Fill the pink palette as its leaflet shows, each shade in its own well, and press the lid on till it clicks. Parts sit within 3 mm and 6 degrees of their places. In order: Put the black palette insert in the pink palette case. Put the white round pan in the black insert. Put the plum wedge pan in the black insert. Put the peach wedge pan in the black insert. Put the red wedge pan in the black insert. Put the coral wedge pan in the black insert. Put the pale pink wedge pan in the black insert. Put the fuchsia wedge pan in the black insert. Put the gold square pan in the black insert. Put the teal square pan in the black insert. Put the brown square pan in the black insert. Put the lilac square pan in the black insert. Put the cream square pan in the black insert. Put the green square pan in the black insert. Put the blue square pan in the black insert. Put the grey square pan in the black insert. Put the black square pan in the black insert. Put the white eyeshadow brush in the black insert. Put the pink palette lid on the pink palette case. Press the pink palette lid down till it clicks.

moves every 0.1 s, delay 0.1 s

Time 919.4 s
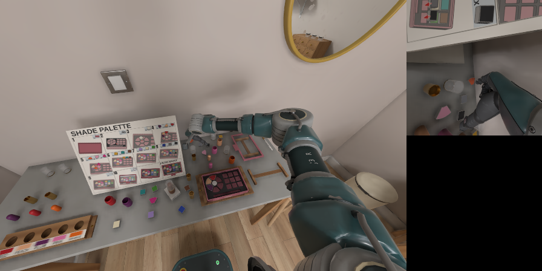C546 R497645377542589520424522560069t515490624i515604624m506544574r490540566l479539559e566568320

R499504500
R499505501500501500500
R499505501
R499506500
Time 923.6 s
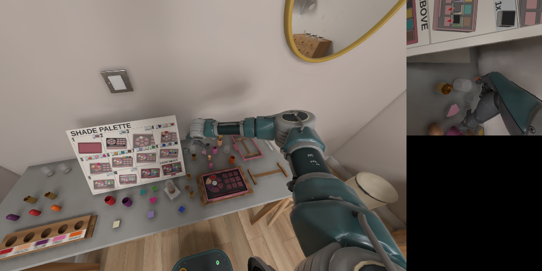C546 R498647372542589520424522561069t515490624i516604624m506544574r490540566l479539559e568569319

R491489507494477505500t500514501i500488501
R488493508493471506500t500511500i500489500
R487496510493469508500t500510500i500490500
R487498510494469509500t500510500i500490500
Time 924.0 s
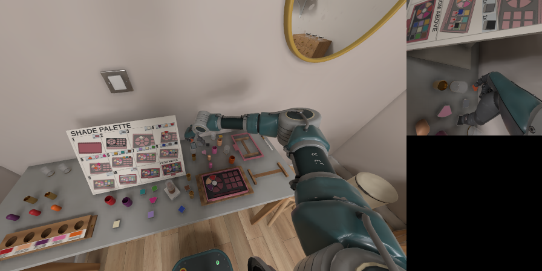C546 R494644375530592523409522535049t515503625i515591626m506544574r490540566l479539559e570567319

R488502510495470510500t500511500i500489500
R489507509495470510500t500510500i500490500
R492511506496473510500t500509500i500490500
R495513503497478509500t500502500i500494500
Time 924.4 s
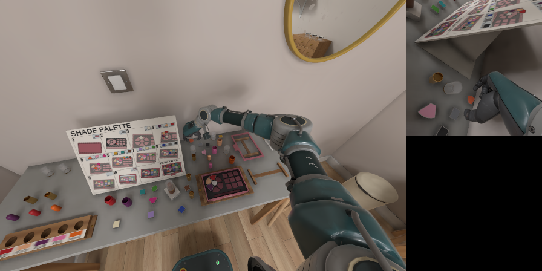C546 R489645379508597523401510492031t515515625i515579626m506544574r490540566l479539559e566574319

R498511501499486506500t500502500
Rt500501499i500496499
Rt500503499m500500498r500500499l500500499
R499499498500500500500t500501500i500499500m500500499r500500501l500500501
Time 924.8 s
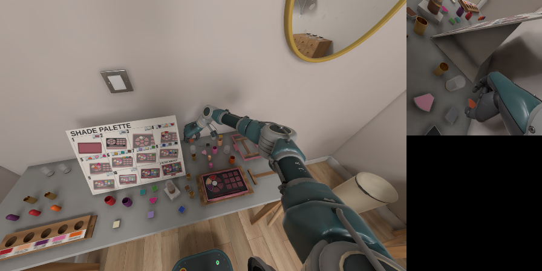C546 R487650380494598520404500471024t515519625i515572626m506544574r490540566l479539559e560581318

Rt500501500i500502500m500500501
Rm500500501l500500501
R499500500502500500500
R499500501504500501500
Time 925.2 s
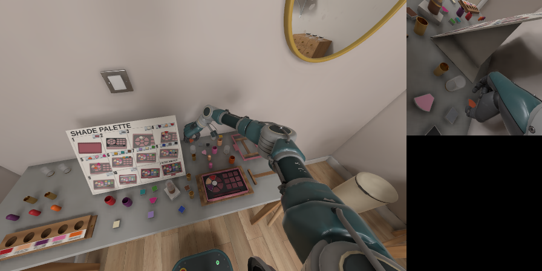C546 R487650380494598520404500471022t515521624i516572625m506543574r490540566l479539560e560581318

R500501503506500502500
R500502503506500502500
R500502503507500502500
R499502504507500502500
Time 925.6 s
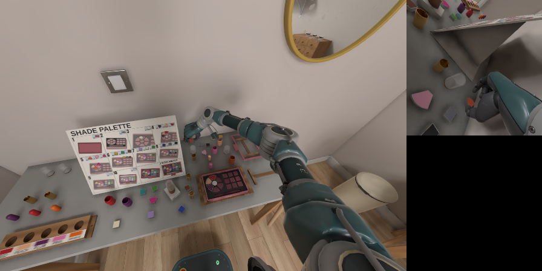C546 R487650382492596526404500471022t515521624i516573625m506543574r490540566l479539560e562582318

R499502504507500502500e503501499
R500499498500500500500e499500501
R500498497498500499500e499501499
hold
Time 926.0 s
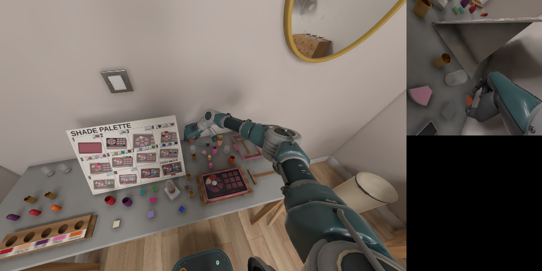C546 R487650383490594532405500470022t515521624i516573625m506543574r490540566l479539560e563583317

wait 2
Rl500500499
hold
R500499498501500500500
hold
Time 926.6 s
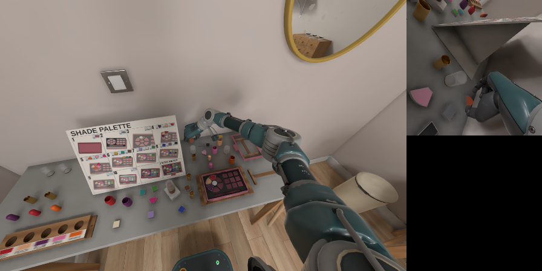C546 R487651383490594532405500470022t515521624i516573625m506544574r490540566l479539559e563583317

R500496499
R499492499l500500501
R499487499
R499486498
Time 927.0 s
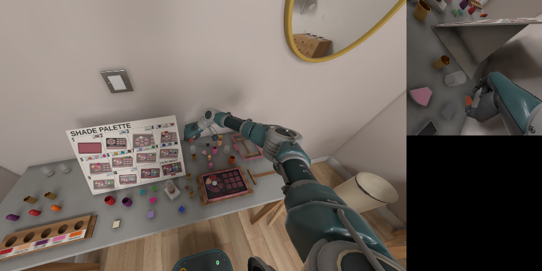C546 R487649383490594532405500470022t515521624i516573625m506544574r490540566l479539559e565582317

R499490498
R499495498
hold
hold
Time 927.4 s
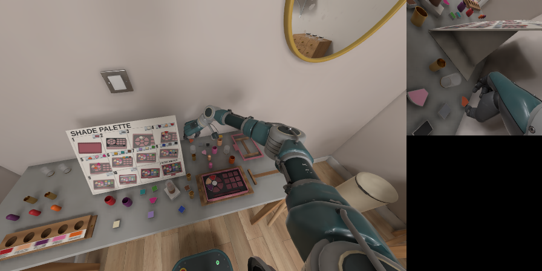C546 R487646382490594532405500470022t515521624i516573625m506544574r490540566l479539560e565581317

R499504500502497501500
R498508500505495502500
R497511500506494502500
R496509500505494502500
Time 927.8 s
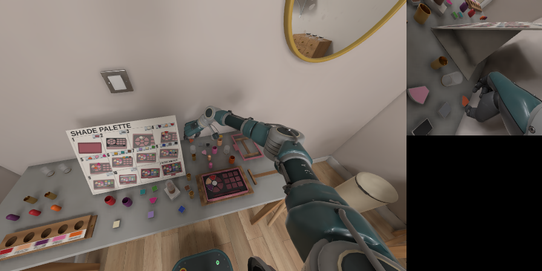C546 R486647383488593535406500467022t515521624i516573625m506544574r490540566l479539560e565583316

R497505499503496501500
hold
hold
hold
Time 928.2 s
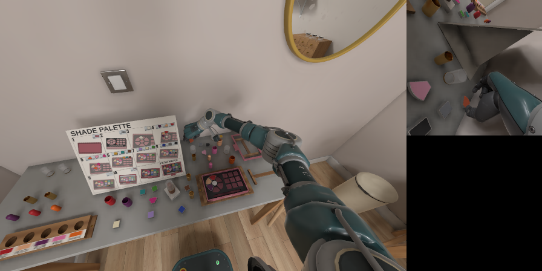C546 R485650383484591538408500462022t515521624i516573625m506544574r490540566l479539560e564585316

R500500499
R500501501
R500503502
R500504503
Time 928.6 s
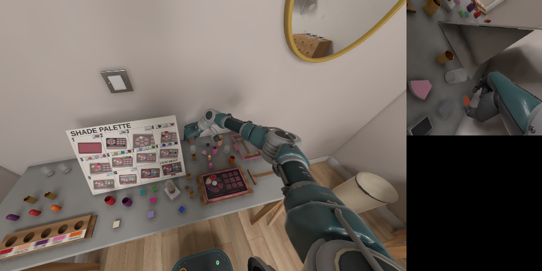C546 R486650384484591538408500462022t515521624i516573625m506544574r490540566l479539560e564585316

R501504503
R500504502
R499499498
hold
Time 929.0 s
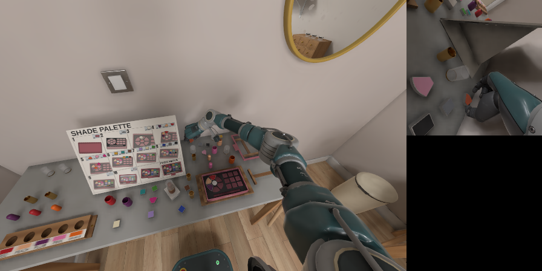C546 R486652385484591538408500461022t515521624i516573625m506544574r490540566l479539560e562586316

hold
Rl500500499
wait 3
R500498499
R500495499
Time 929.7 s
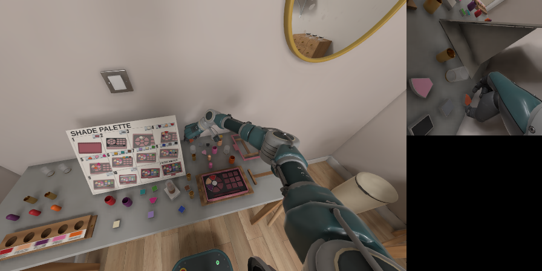C546 R486651384484591538408500462022t515521624i516573625m506544574r490540566l479539559e563586316

R499491499l500500501
R499487499
R500486498
R500490499
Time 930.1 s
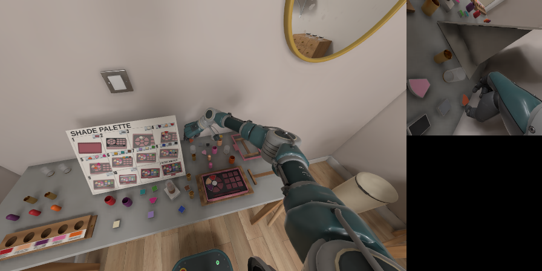C546 R486648384484591538408500462022t515521624i516573625m506544574r490540567l479539560e564584316

hold
hold
hold
R500500498506503502500
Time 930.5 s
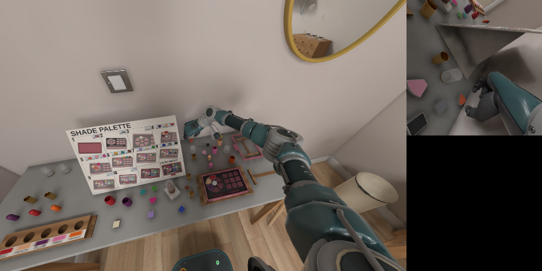C546 R486646384484591538408500462022t515521624i516573625m506544574r490540567l479539560e565584316

R501502497512506504500
R502508495515507505500
R501513495513506505500
R500511497508504504500
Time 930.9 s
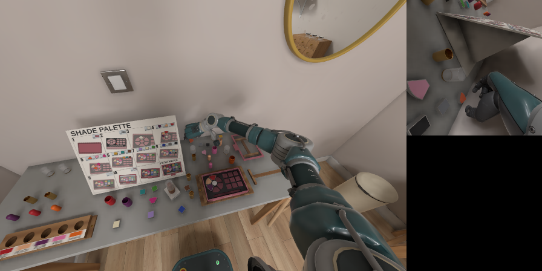C546 R486648384483583553405501469022t515521624i516573625m506544574r490540567l479539560e571586313

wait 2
R499499498
hold
R499501499
R500503499500500499500e497499502
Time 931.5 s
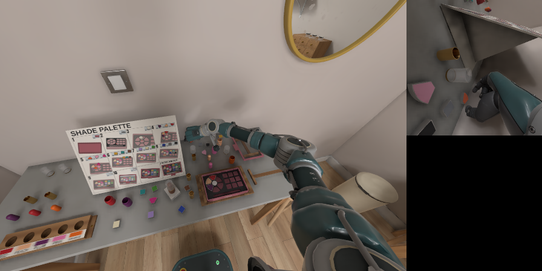C546 R486650384482580557404500471022t515521624i516573625m506544574r490540567l479539560e574588311

R500504499
R500504499
R499505499
R499505499
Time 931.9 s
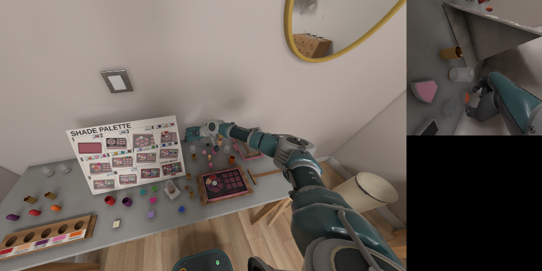C546 R487652384483580557404500471022t515521624i516573625m506544574r490540567l479539560e573588311

R499504499
R499504498
R499504498
R500505499
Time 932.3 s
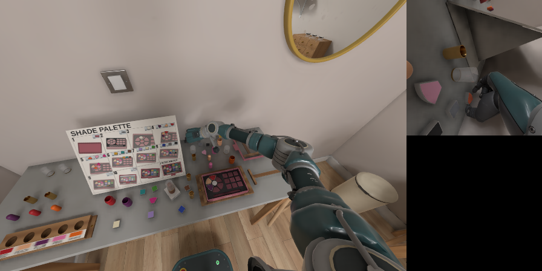C546 R486654384483580557404500471022t515521624i516573625m506544574r490540567l479539560e572589311

R500505499
R500504499
hold
R499501499
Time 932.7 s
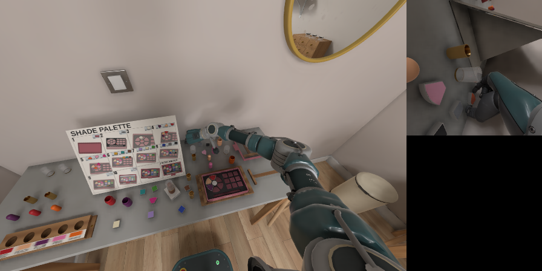C546 R487656384483580557404500471022t515521624i516573625m506544574r490540567l479539560e572591311

R499499499t501501500i500499500r500500499
Rt501502500i500498500m500500498r500500498l500500498
Rm500500497r500500497
Rt501502500l500500497
Ri500499500m500500498r499500498
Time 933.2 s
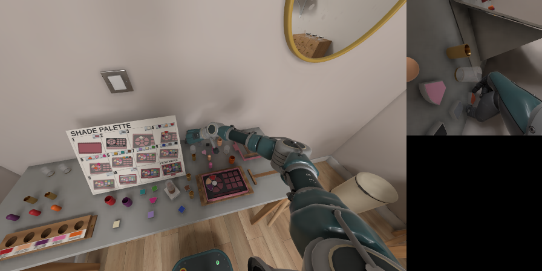C546 R487656384483580557404500471019t515523624i516570625m506544571r490540563l479539557e572591311

hold
Rt500503500i499498500m500500503r500500503l500500503
Rt500504500i499497500r500500503
Ri499496500
Rt500504500i500496500
Rt500504500i500496500
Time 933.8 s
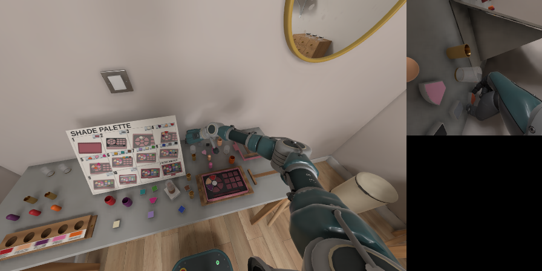C546 R487656384483580557404500471014t515526624i515568625m506543574r490540566l478539560e572591311

Ri500495500
Rt500499500i500499500
Rt501502499i501498499m500500499r500500499l501500499
Rm500500498r500500498l501500498
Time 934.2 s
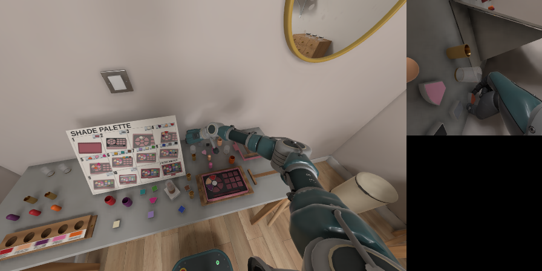C546 R487656384483580557404500471012t515527624i515565625m506543574r490540566l478539560e572591311

Rt501504499i501497499m500500497r500500497l501500497
Ri500497500
hold
Rm500500499
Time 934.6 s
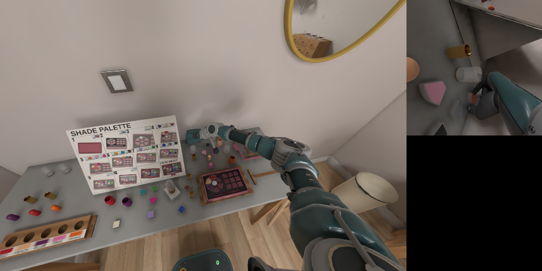C546 R487656384483580557404500471011t515528624i516565625m506544571r490540563l479539557e572591311

Rt500503500r500501499
hold
hold
hold
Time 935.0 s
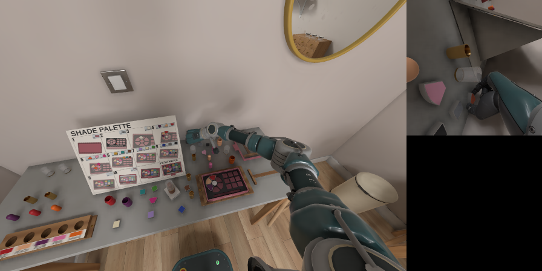C546 R487656384483580557404500471011t515528624i515565626m507544570r490541562l479539557e572591311

R499485498
R500470497
R504459491501496500500
R508461480500491500500
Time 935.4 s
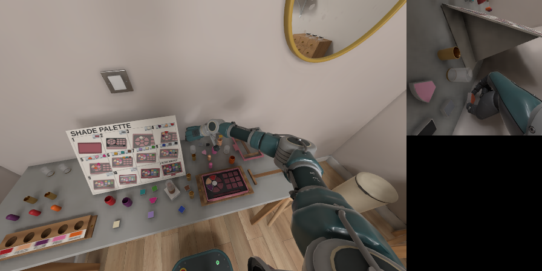C546 R487648384483580557404500471011t515528624i515565626m507544570r490541562l479539557e574588311

R515471467500485500500e528489490
R520484456500479500500e530495485
R524495450500472500500e528501482
R524499449500468500500
